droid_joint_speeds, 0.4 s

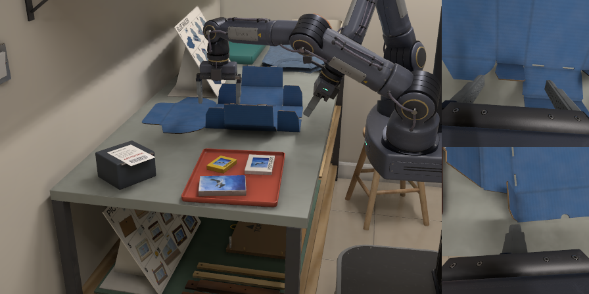R joints -56 36 -2 118 -58 39 99, 363 58 902, 47 1 -88, 2 -100 0, 0. L joints -11 64 18 40 -35 86 -64, 642 67 932, 0 0 -100, -100 -2 0, 110. Torso joints 464. Base. Camera 284 1783 1540, 19 -90 -40, -98 -19 -2

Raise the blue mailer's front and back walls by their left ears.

[-0.05, 0.17, -0.12, 0.05, -0.20, -0.18, 0.25, 1.00, 0.08, 0.06, 0.07, 0.13, -0.09, -0.16, 0.06, 0.00, 0.003, 0.000, 0.000, 0.000]
